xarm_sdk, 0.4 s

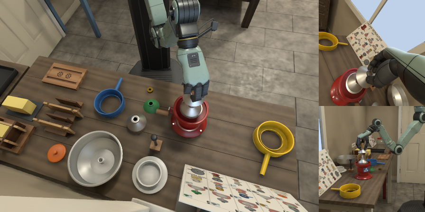R 672 214 275, 8 -3 -100, 97 23 7, 19, tips 20 36 148, 30 74 150, 8 74 150, -14 51 68. Base. Camera 1028 131 847, -46 -6 -88, -2 100 -6
arm.set_servo_cartesian([671.5, 214.1, 274.7, 175.9, 2.9, 103.0])
arm.set_gripper_position(142)
arm.move_thumb(19.8, 36.1, 148.5)
arm.move_index(30.5, 74.4, 149.6)
arm.move_middle(8.4, 74.4, 149.6)
arm.move_ring(-13.8, 50.9, 68.0)
base.move(0.0, 0.0, 0.0)

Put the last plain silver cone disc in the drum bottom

arm.set_servo_cartesian([670.4, 215.0, 255.4, 175.2, 5.1, 103.0])
arm.set_gripper_position(31)
arm.move_thumb(20.8, 47.7, 145.5)
arm.move_index(29.5, 68.7, 148.7)
arm.move_middle(8.2, 68.7, 147.6)
arm.move_ring(-13.8, 50.9, 67.9)
